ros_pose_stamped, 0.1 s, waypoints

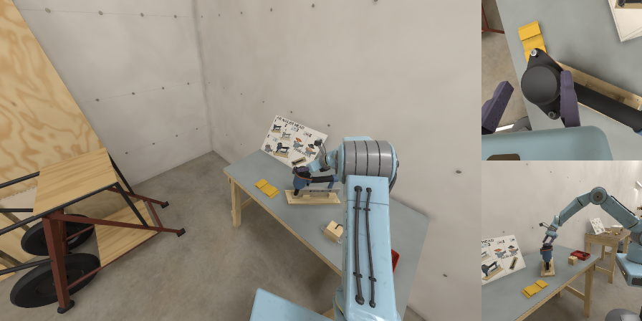R 725 100 1049, 41 55 -73, 80 -60 0, 66. Camera 21 214 1582, 73 27 -63, 34 -94 0
pose: {position: {x: 0.7249, y: 0.0997, z: 1.0487}, orientation: {x: -0.830, y: -0.417, z: -0.329, w: 0.167}}
gripper: {position: 0.0655}

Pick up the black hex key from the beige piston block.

pose: {position: {x: 0.7133, y: 0.0857, z: 1.0670}, orientation: {x: -0.831, y: -0.417, z: -0.328, w: 0.167}}
gripper: {position: 0.0255}
